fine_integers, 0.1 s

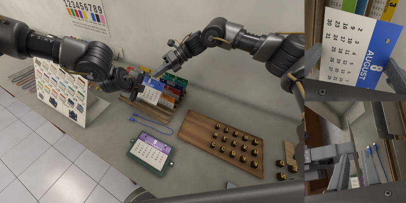R 592 -73 223, -9 80 -60, 58 -45 -68, 20. L 560 -15 177, 55 -44 -71, 56 -44 70, 104. Base. Head -6 50. Camera 128 -8 583, 64 -7 -76, -11 -99 0
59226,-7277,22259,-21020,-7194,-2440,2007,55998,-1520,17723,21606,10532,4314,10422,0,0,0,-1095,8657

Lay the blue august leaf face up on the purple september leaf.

60833,-7710,23020,-21786,-7980,-3228,2007,50964,-834,16006,22658,11210,3677,9807,-12,-1,2,-1107,8655
